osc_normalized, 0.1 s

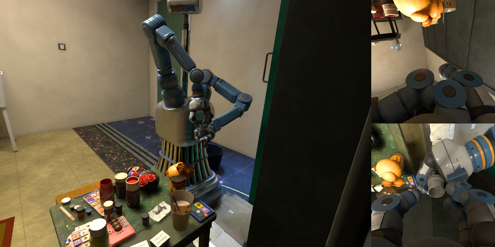R 397 -254 774, 22 1 -98, 18 98 5, 33, tips 0 -28 116, 15 28 118, -15 28 117. L 422 -287 697, 38 -93 -4, 93 37 4, 0, tips 0 20 119, 15 12 51, -16 14 76. Camera 1034 -932 1042, -71 64 -29, 66 75 4

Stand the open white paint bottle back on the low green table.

[0.004, 0.010, -0.039, 0.000, 0.000, 0.000, 0.59, 0.000, 0.000, 0.000, 0.000, 0.000, 0.000, 0.000, 0.000, 0.000, 0.000, 0.000, 0.000, 0.000, 0.000, 0.000, 0.90, 0.000, 0.000, 0.000, 0.000, 0.000, 0.000, 0.000, 0.000, 0.000]
